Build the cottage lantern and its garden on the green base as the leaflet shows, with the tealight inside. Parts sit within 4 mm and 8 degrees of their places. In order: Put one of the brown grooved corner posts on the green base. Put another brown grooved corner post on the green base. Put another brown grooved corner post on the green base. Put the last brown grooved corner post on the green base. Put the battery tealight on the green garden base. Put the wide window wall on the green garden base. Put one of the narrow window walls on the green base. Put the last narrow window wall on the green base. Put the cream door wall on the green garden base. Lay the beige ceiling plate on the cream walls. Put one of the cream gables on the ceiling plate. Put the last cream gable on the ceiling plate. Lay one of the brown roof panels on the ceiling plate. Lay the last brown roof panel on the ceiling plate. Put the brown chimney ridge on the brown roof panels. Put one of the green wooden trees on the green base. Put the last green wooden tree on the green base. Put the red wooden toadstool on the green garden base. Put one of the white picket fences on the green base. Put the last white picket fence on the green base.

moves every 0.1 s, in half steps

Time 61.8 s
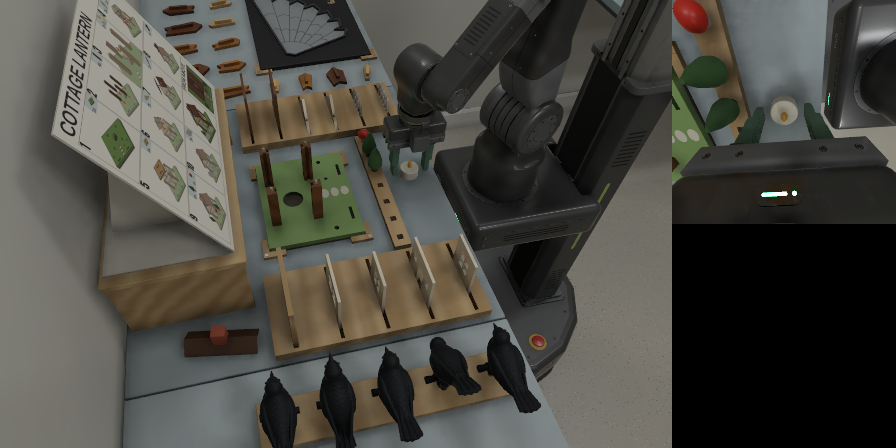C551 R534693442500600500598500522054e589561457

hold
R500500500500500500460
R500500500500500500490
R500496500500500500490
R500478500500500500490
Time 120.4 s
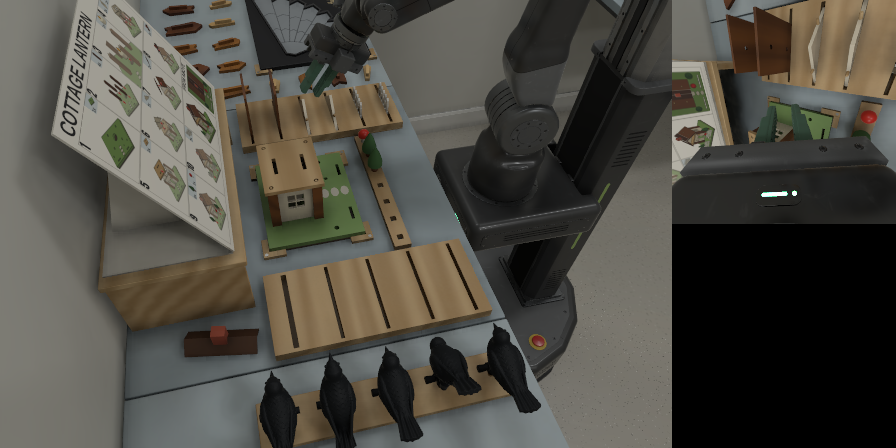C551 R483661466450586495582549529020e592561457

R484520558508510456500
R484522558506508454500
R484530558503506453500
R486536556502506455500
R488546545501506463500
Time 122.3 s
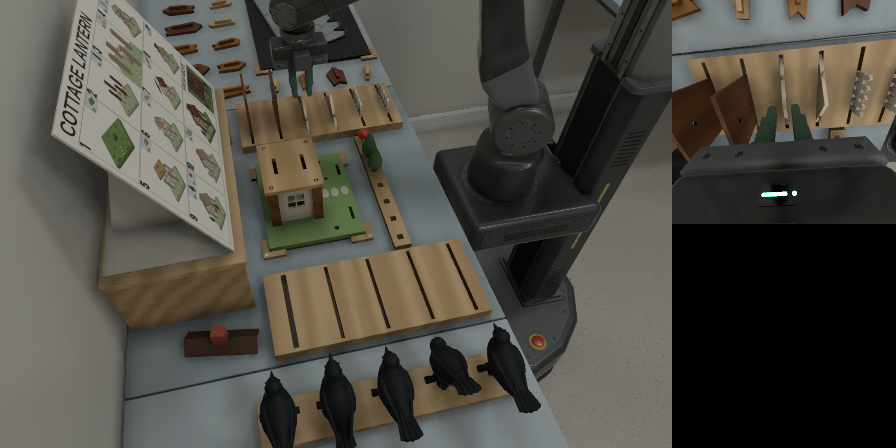C551 R478678485499600500597500522020e552568461

R502532498
R502536498
R504528497
R504516499
R502504500500500500500
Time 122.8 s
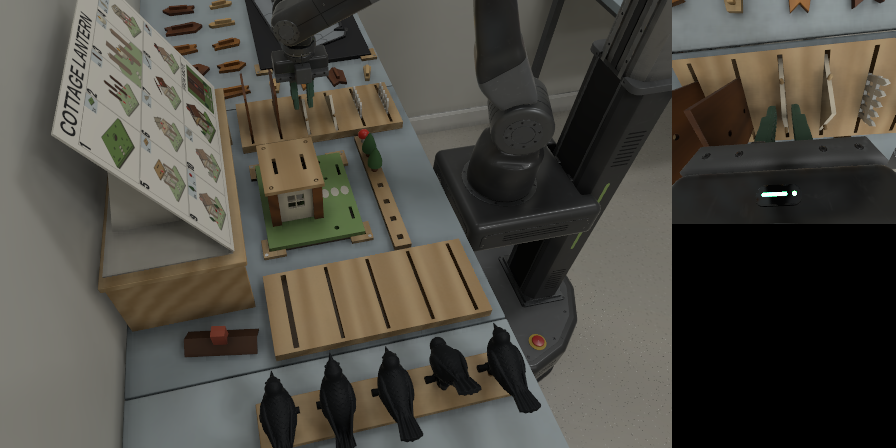C551 R478685485500600500597500522020e547570461

hold
hold
R502498500500500500480
hold
hold
hold
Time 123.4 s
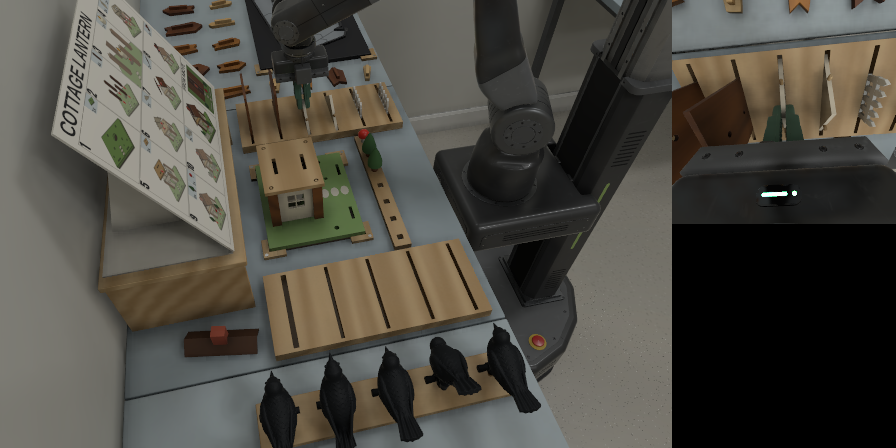C551 R478685485500600500597500522005e547570461

hold
hold
R502486500
R502464500
R500440498
R502422498
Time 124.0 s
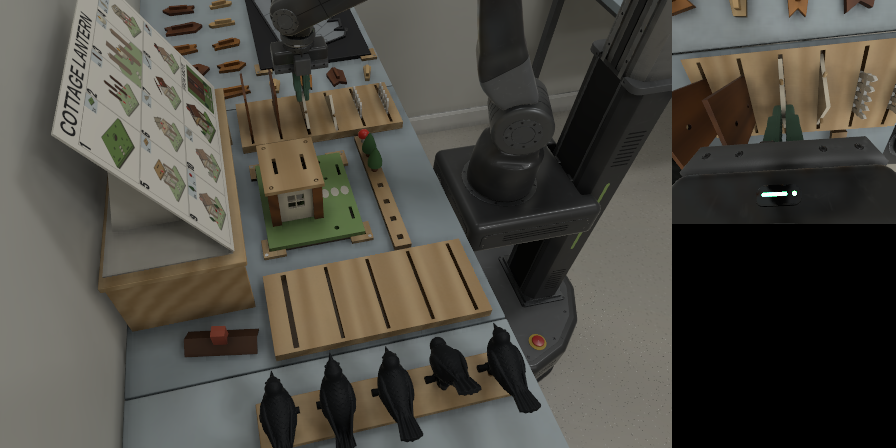C551 R478678485500600500597500522005e551568461

R500410492
R500408480
R495418454
R492436422
R487460399
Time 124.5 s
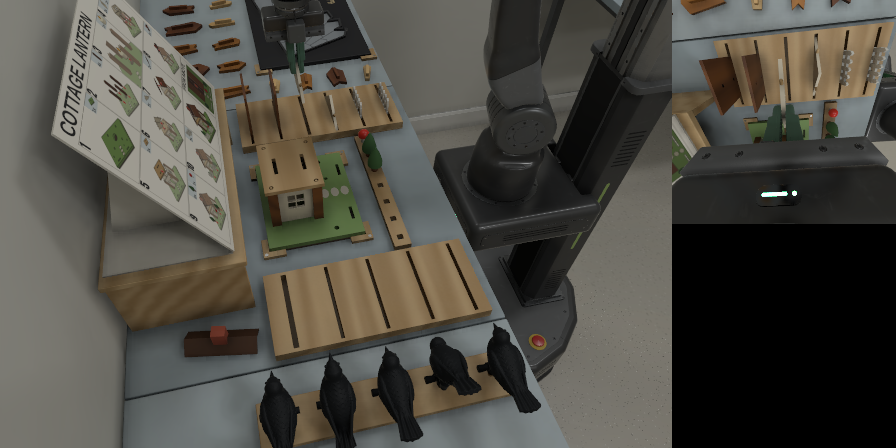C551 R477656475500600500597500522005e562565457

R487484385
R485498379
R485500377
R484500379
R484500381
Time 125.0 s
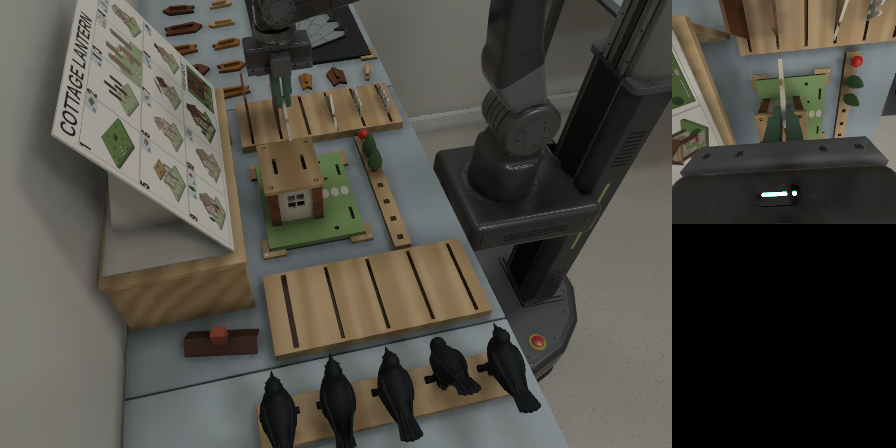C551 R472654443500600501597500522005e560565449

R487502388
R490502404
R491508432
R495518462
R499518484
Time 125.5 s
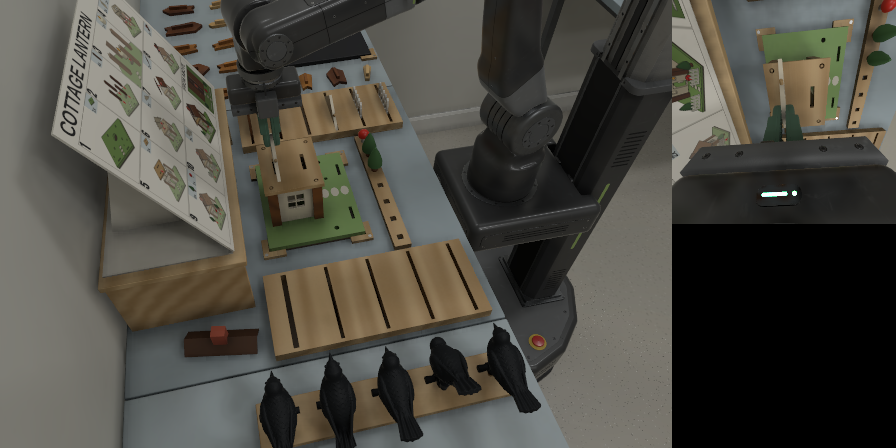C551 R469656421500600500597500522005e555568441

R501508494
hold
hold
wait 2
R502500502
R503500504
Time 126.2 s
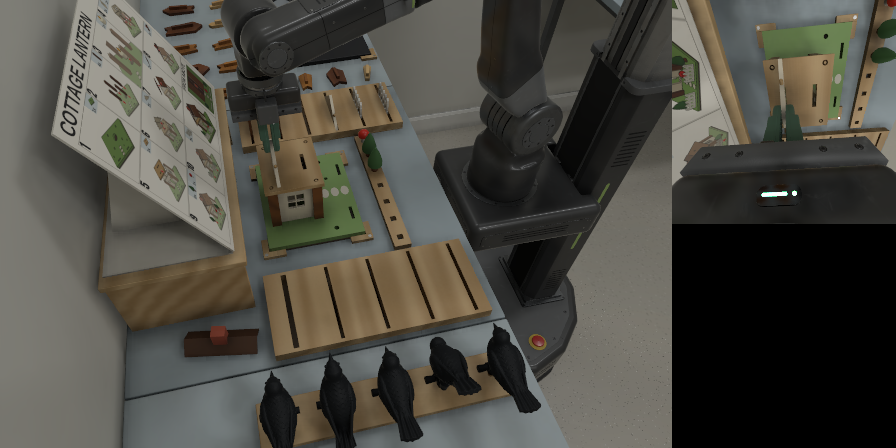C551 R469657420500600500597500522005e554568441

hold
hold
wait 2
R502502500
R502506500
R502510502
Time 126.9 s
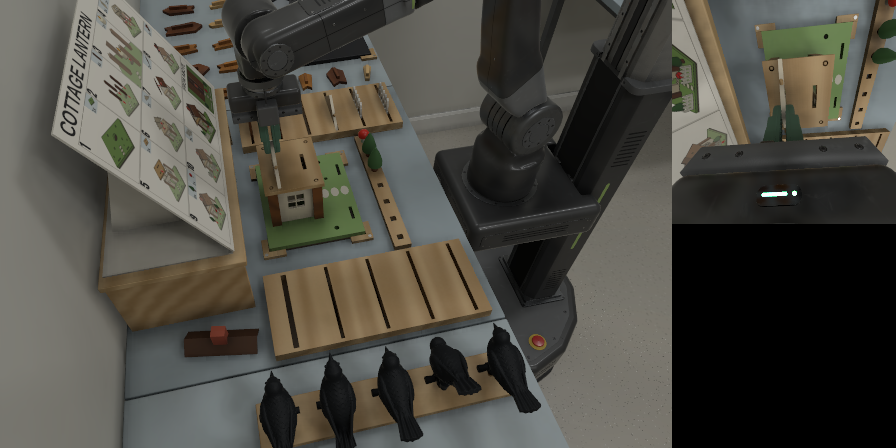C551 R469658420500600500597500522005e554568441

R500510502
R500510502
R502508500
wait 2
R502502502500500500515
hold
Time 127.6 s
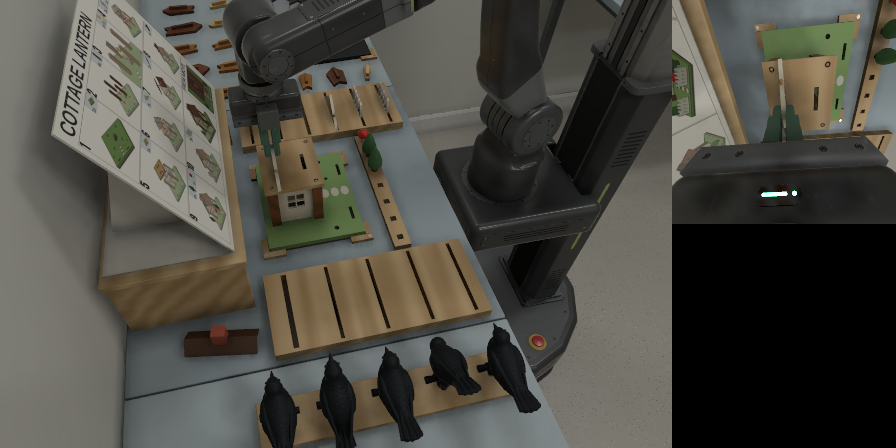C551 R469660420500600500597500522005e553568441

hold
hold
hold
R502480500
R502458502
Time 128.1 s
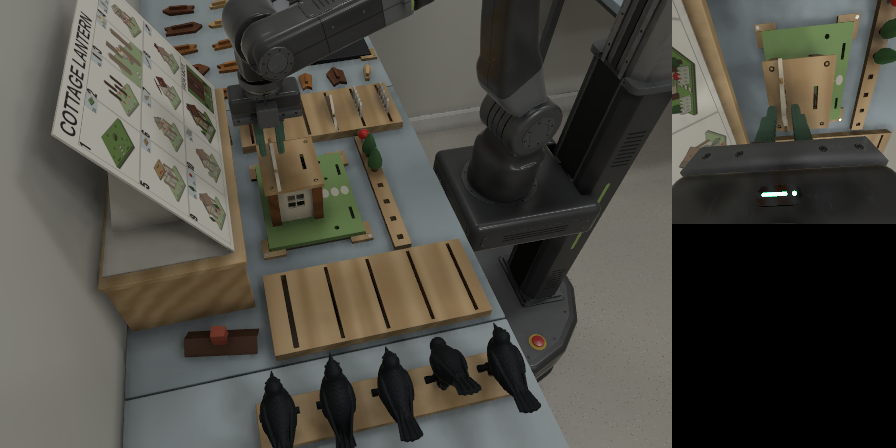C551 R469658420500600500597500522020e554568441

R507446517
R513444538
R525462569
R534484595
R539496611
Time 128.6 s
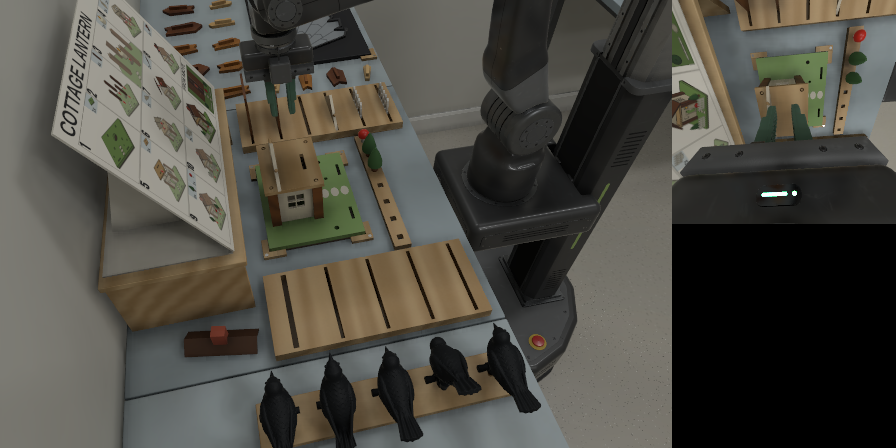C551 R475648437500600500597500522020e562565448

R542498614
R542500616
R542500616
R540500617
R540502617
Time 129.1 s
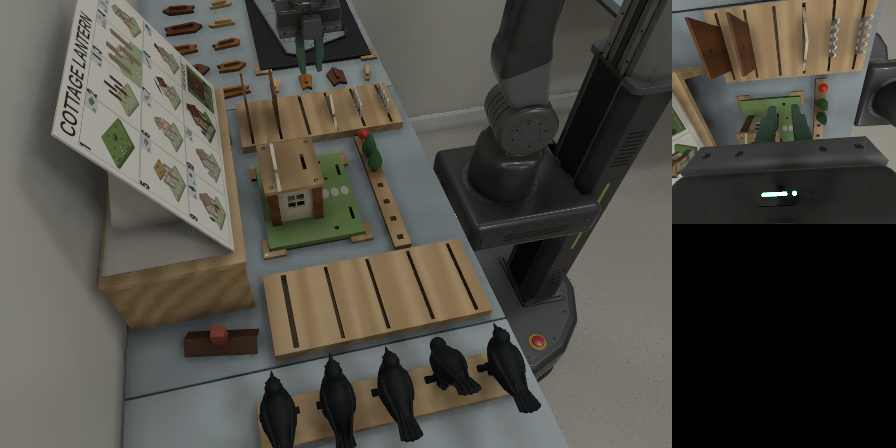C551 R486648468499600499597501522020e573562455

R539516611
R535536599
R526562574
R515586548
R508592523
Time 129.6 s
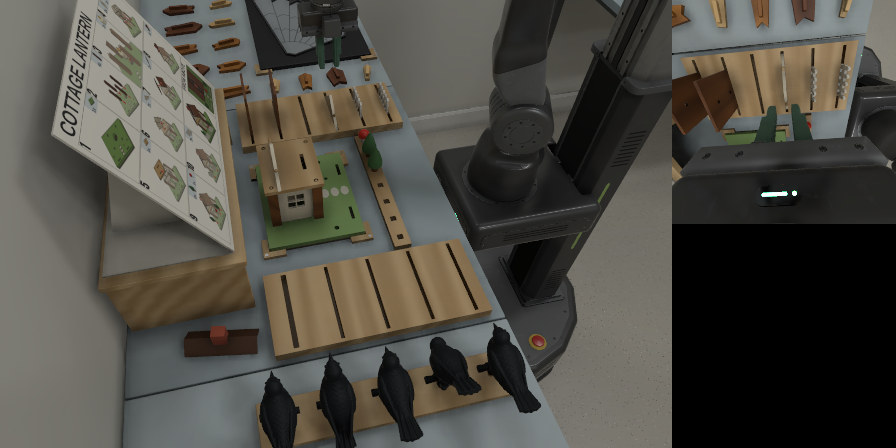C551 R493664489500600499597500522020e571563459

R503586507
R500566500
R500548498
R502526498
hold
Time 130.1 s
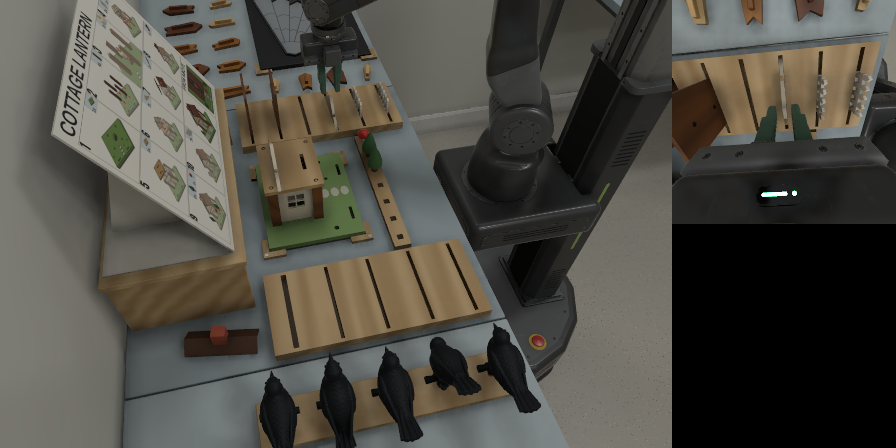C551 R493678489500600500597500522020e563565461

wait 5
R500500498
hold
hold
hold
R502516500
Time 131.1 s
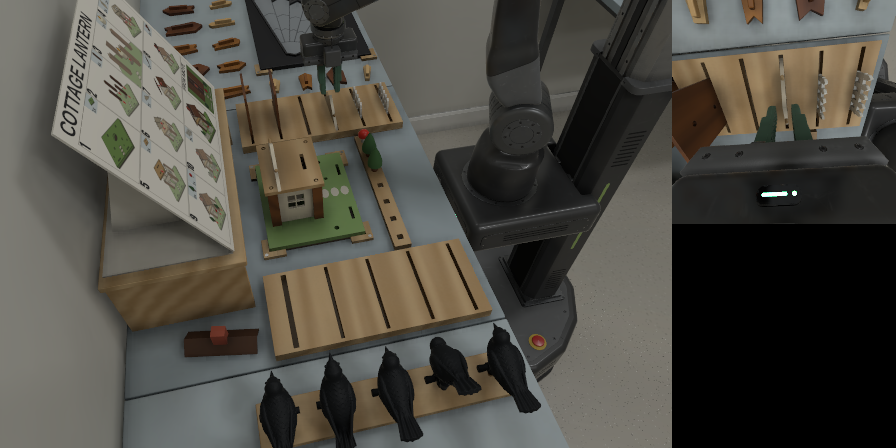C551 R493678489500600500597500522020e563565461

R502530498
R502534498
R502528498
R502516500
hold
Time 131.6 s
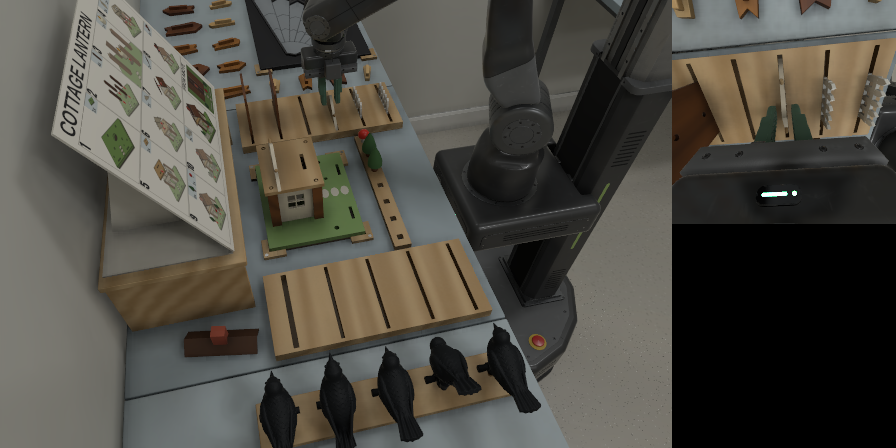C551 R493685489500600500597500522020e558566462

hold
hold
R500500500500500500480
hold
hold
R502498498
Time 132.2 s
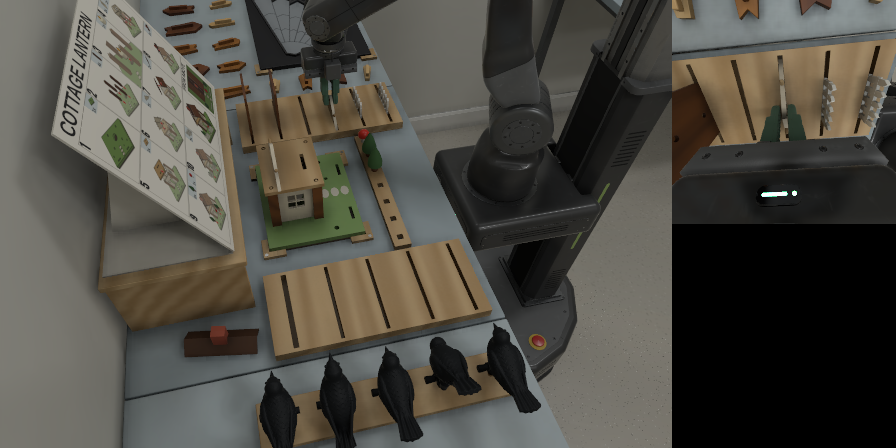C551 R493685489500600500597500522005e558566462

hold
hold
R502486500
R502464500
R502440500
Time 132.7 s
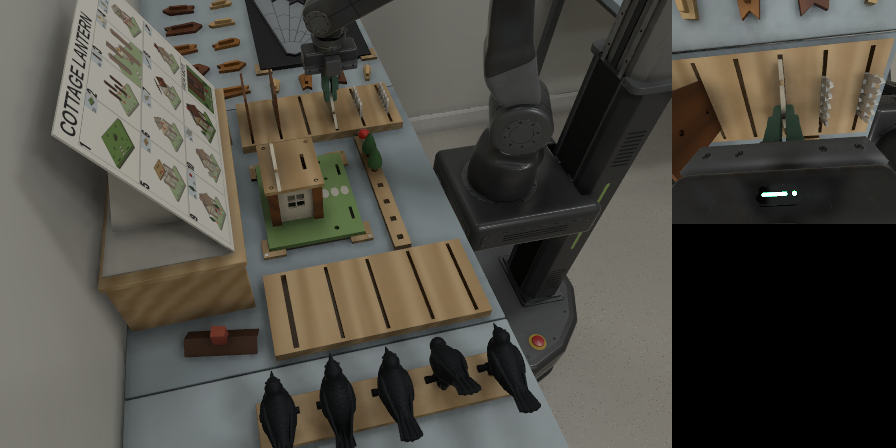C551 R493682489500600500597500522005e560565461

R500422500
R499410492
R498408476
R495418450
R489438421
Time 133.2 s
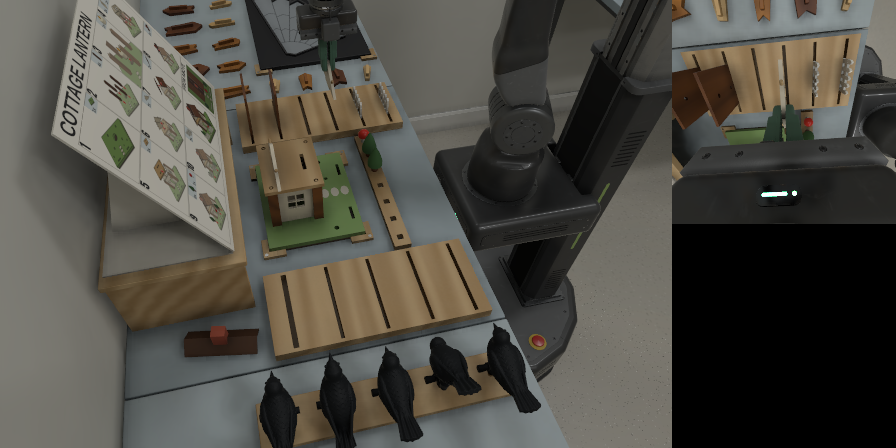C551 R492659483500600500597500522005e573562458

R483462397
R480484384
R479498378
R479502378
R479502378
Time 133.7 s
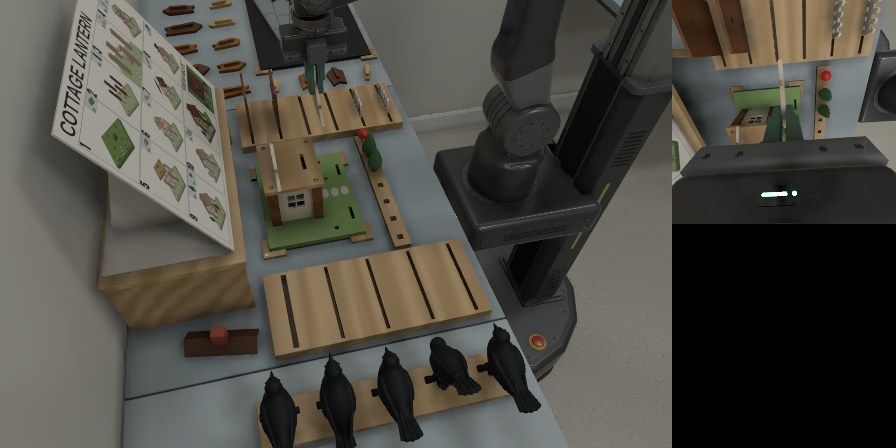C551 R487654453500600501597500522005e573562453

R482502379
R481502390
R484502405
R489508429
R494518458
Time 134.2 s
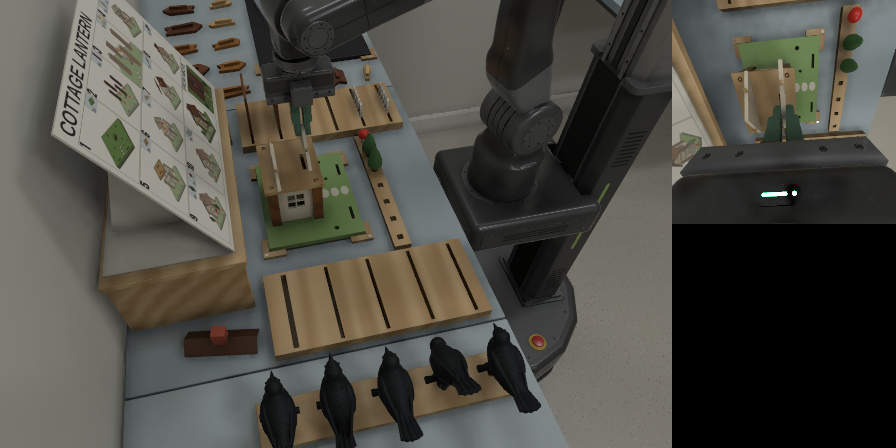C551 R482654425500600501597500522005e567564446

R497520482
hold
R502502500
hold
hold
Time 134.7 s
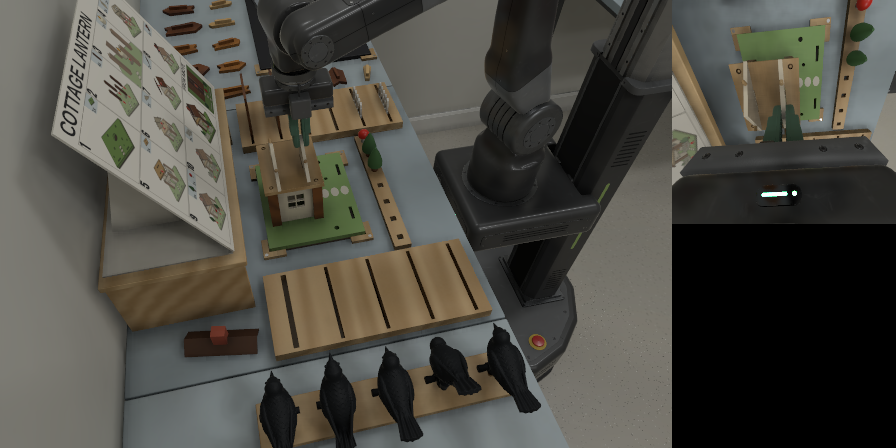C551 R482657423500600500597500522005e565564445

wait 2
R500502502
R500506502
R502510500
R502510500
R502510502
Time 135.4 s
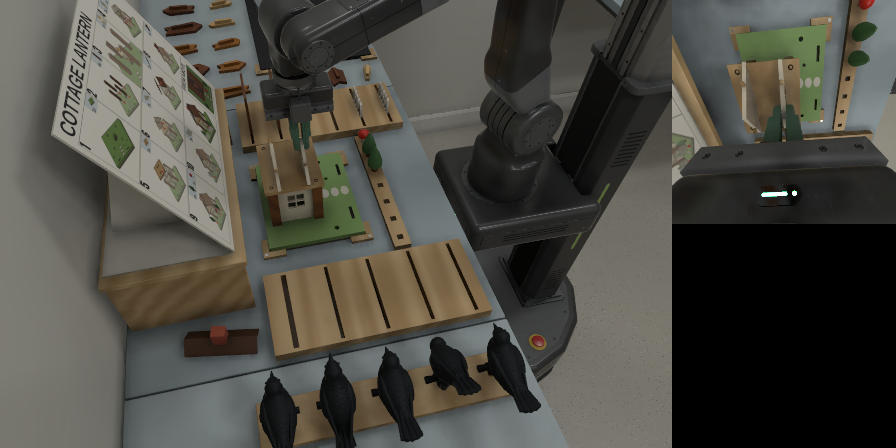C551 R482659423500600500597500522005e564565445

R502508502
hold
R500502500
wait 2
R500500500
hold
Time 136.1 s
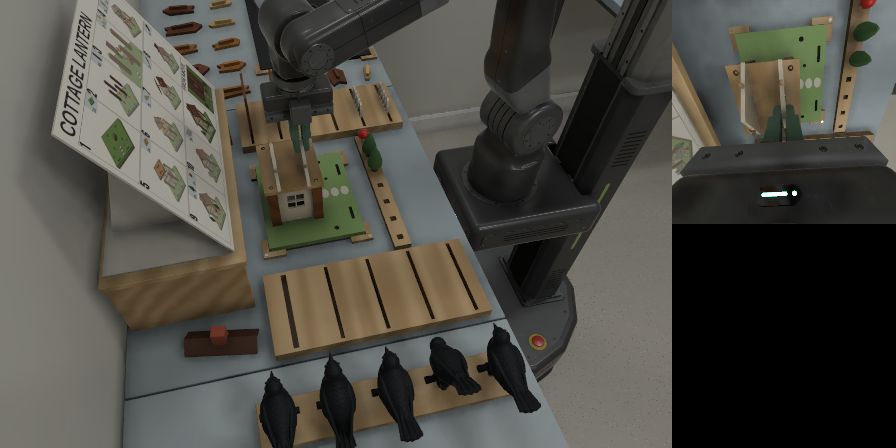C551 R482660423500600500597500522005e564565445

hold
hold
R502500502500500500515
hold
hold
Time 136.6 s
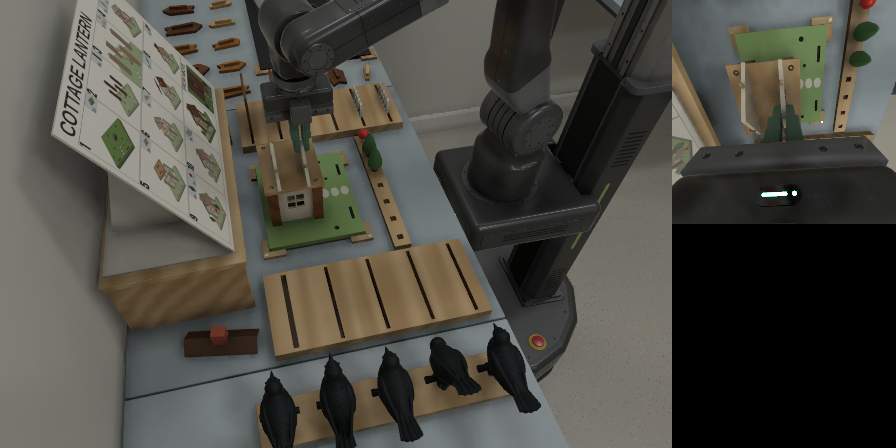C551 R482660423500600500597500522005e564565445

hold
hold
hold
R500494500
R500476500
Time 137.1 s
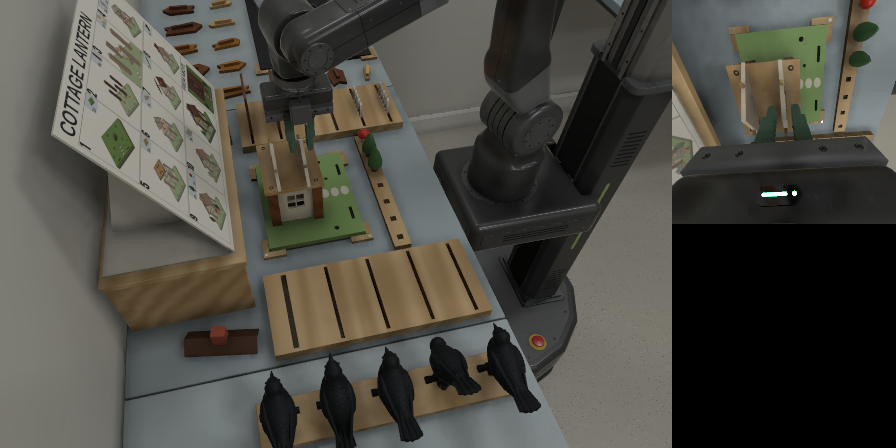C551 R482659423500600500597500522020e564565445

R501460504
R496456521
R488464543502500502500
R477478573506500501500
R470492599508500500500
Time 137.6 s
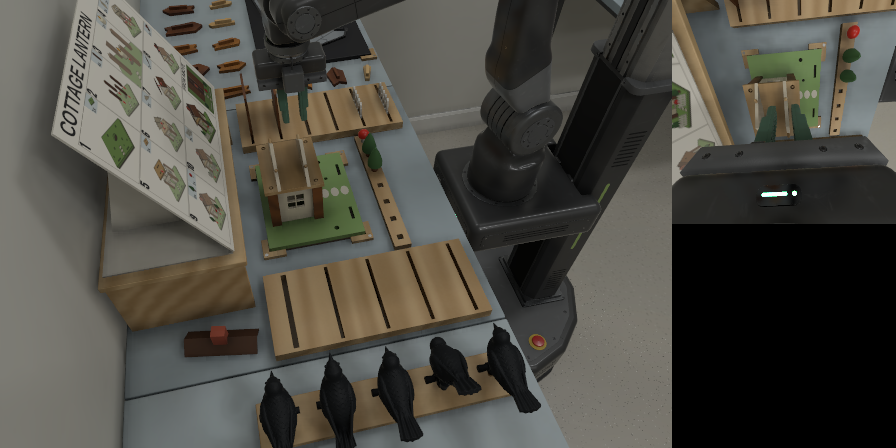C551 R478651435500600503597500523020e566564448

R464500611509500502500
R464500613509500502500
R462500615509500502500
R462502615509500502500
R464506613509500502500
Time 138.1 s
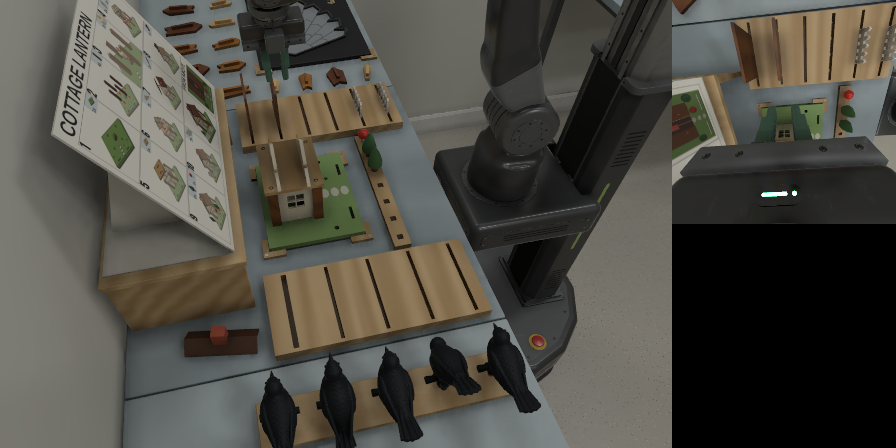C551 R468651466498600509597500523020e558566453

R468518602509500502500
R477538575507500503500
R486554547
R494550521504500501500
R499536506
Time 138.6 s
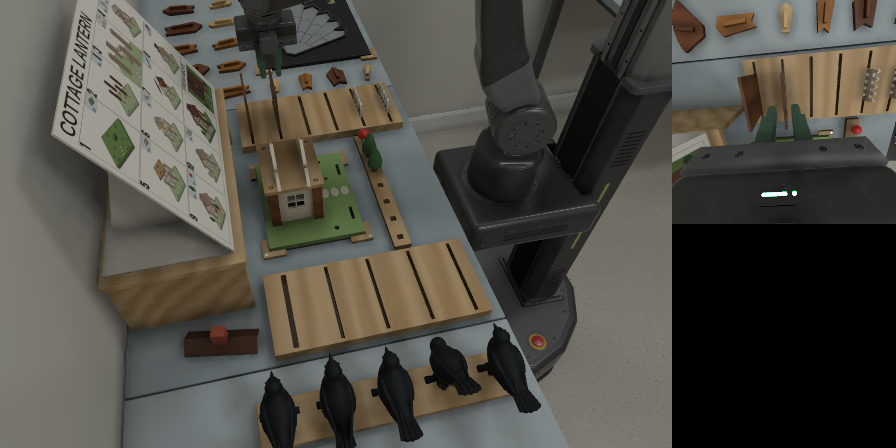C551 R463662481497599514597500522020e549569457

R502518500
hold
hold
R502500500
R502514502
R501530504
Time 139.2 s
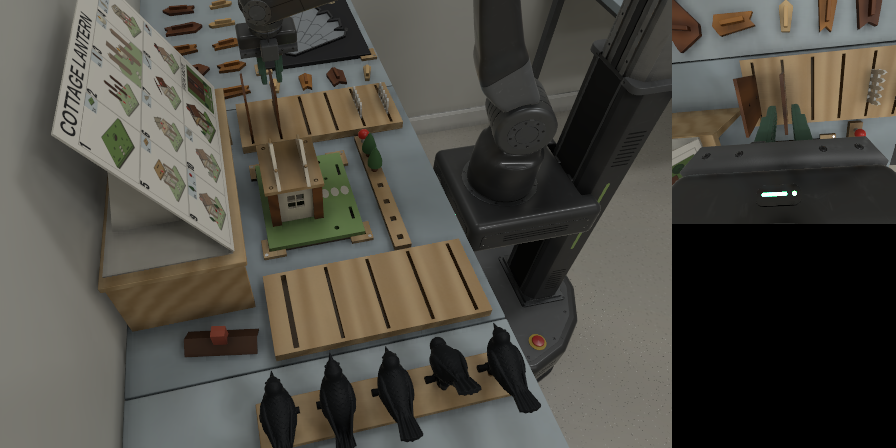C551 R463666481497599514597500522020e548569457

R501534504
R501528504
R502514502
hold
hold
hold
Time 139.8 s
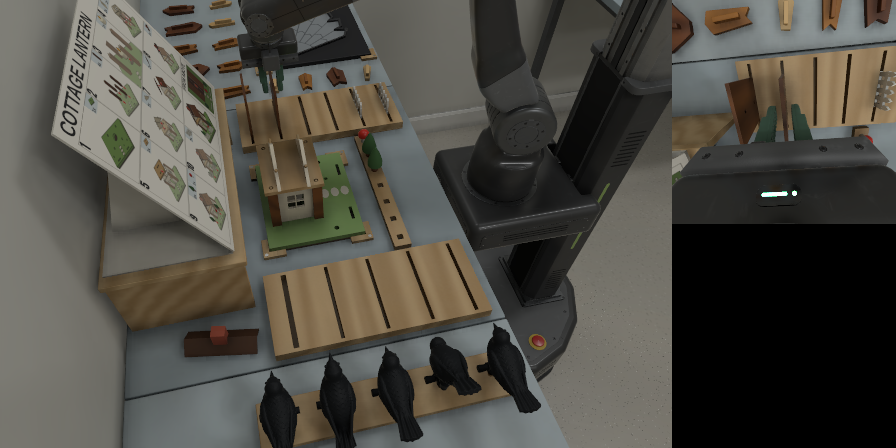C551 R463671482497599514597500522020e545570457

hold
R502500500500500500480
hold
hold
R502498500
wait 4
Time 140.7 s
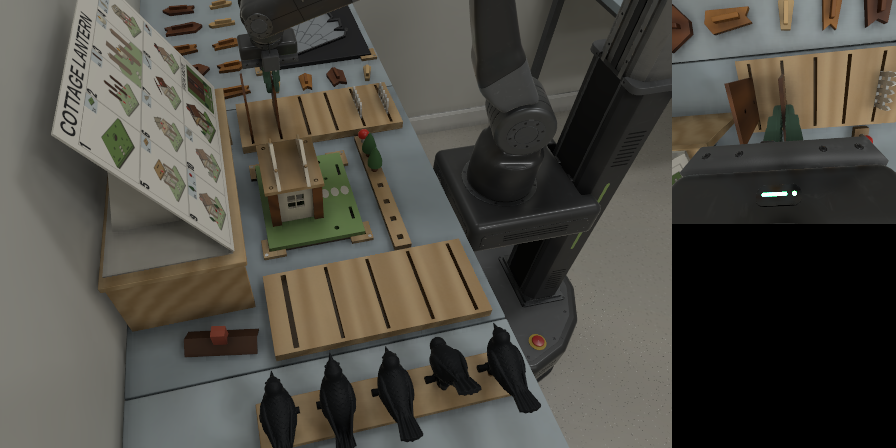C551 R463671482497599514597500522004e545570457

R504486499
R506468499
R515454493498502511500
R533448482494504523500
R543450470490506534500
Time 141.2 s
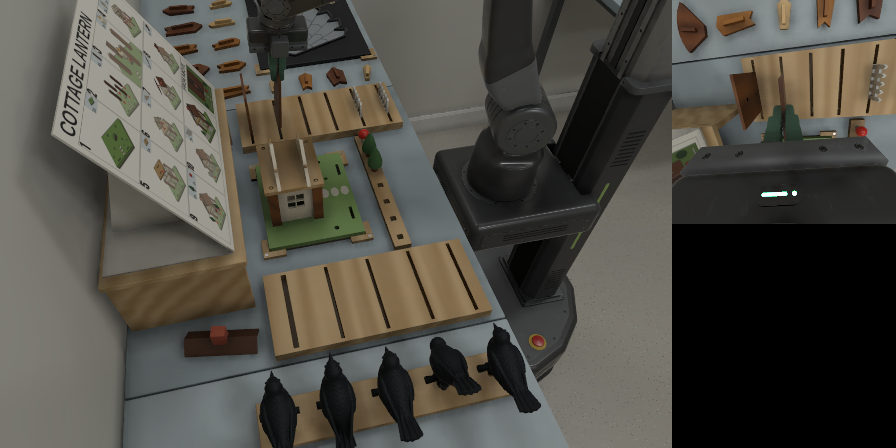C551 R467661479485598511597512520004e556566457

R537462460487508541500
R528474456484508544500
R524480455482508544500
R524484455482508544500
R522486453479506542500
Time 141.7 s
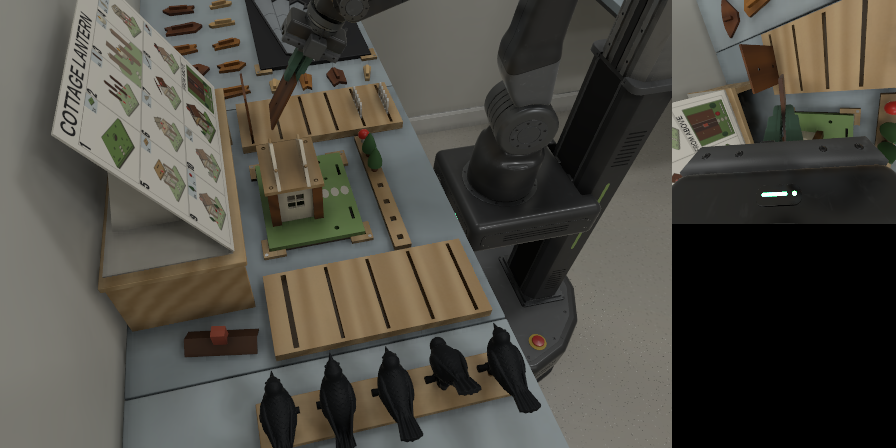C551 R475655467447585500585552508004e584561456

R519488452477504541500
R517488452477504541500
R517490452475502541500
R519492450476500543500
R517494452475502541500
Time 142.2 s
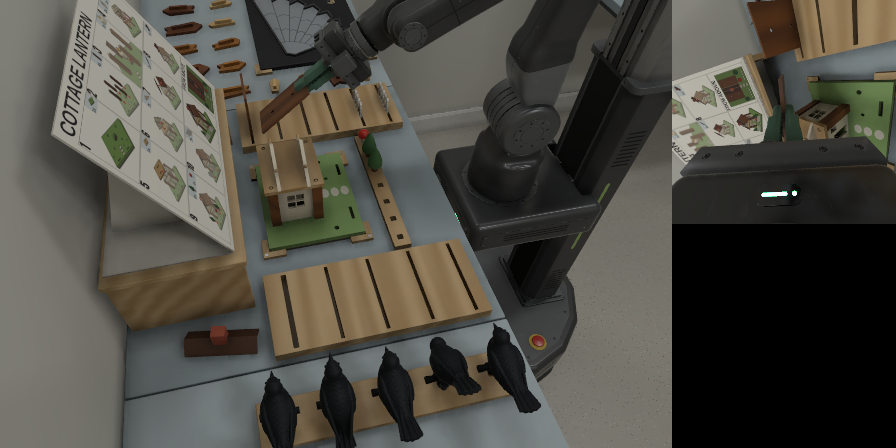C551 R480653454419556485558581491004e599562458

R515494450470500538500
R513496451465502533500
R514500453462506527500
R509502462461512521500
R506504466459514518500
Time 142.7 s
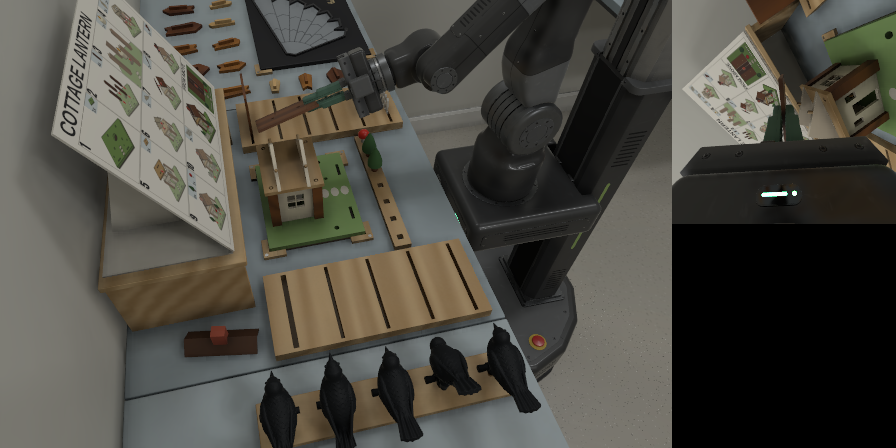C551 R483653443406527479533585459004e594562458

R502512467461518520500
R498520466467520520500
R496526470479518516500
R496526480492510512500
R496520489
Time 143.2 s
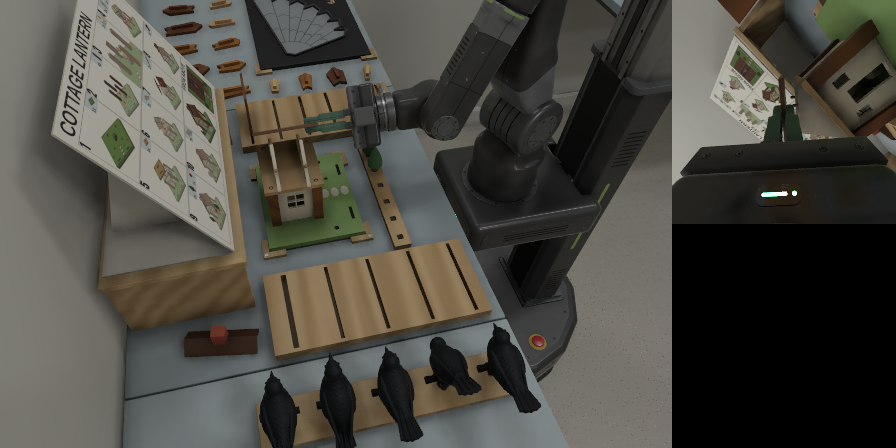C551 R483659436401509488515578439004e570563445

hold
hold
hold
hold
hold
R502502498502504502500
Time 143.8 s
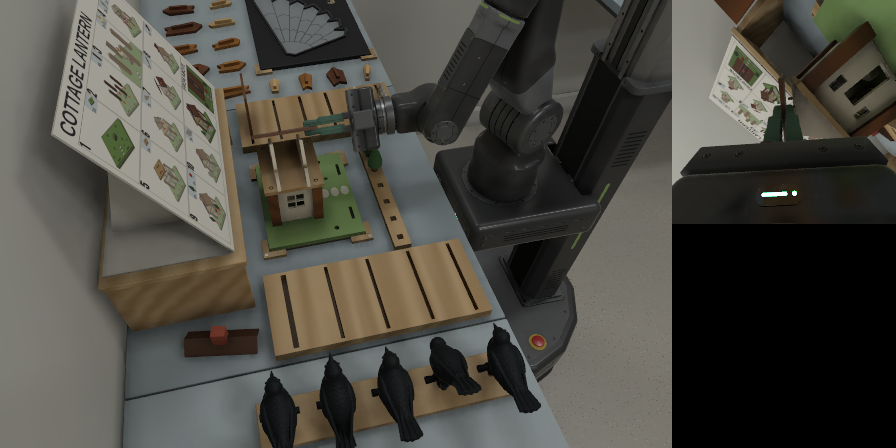C551 R482659435401509488515578439004e568564443

R501504496
R500506492500502500500
R503508493
R503508493
R503508493
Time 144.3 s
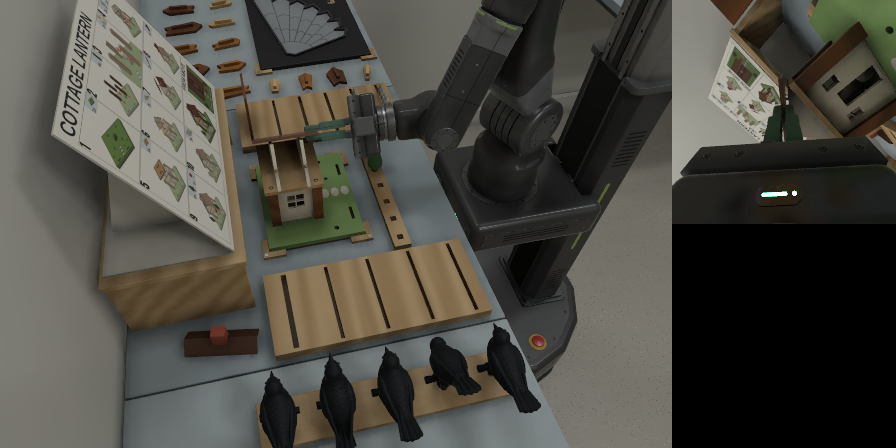C551 R483661433401509490513578439004e565565440

R501506496
R502504498
hold
hold
R500500500500500500511
hold
